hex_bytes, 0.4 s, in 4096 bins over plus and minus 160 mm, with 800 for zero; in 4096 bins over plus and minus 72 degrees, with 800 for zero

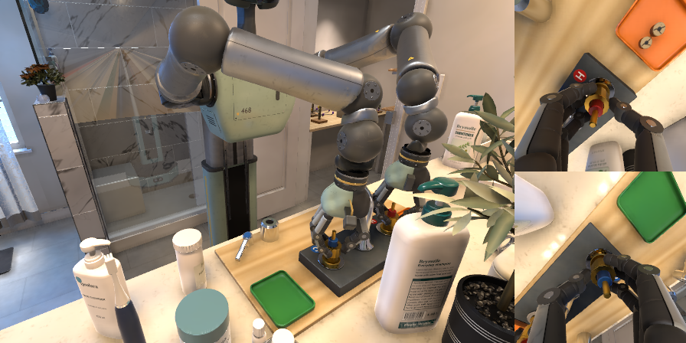R 160 383 459, -8 100 1, -99 -8 14, 30, tips 0 -21 144, 23 14 145, 0 27 147, -23 14 145. L 332 383 564, -8 100 4, 92 9 -39, 29, tips 0 20 144, 23 -14 144, 0 -27 147, -23 -12 145. Base. Camera 467, -1 41 91, 100 1 0

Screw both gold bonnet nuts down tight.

81C80D80980778DD34E068007D780F80081B7FE80082180680081F8007ED7F07FB80686FD2FE2780082980F8007F28098008058028007F4803800800800
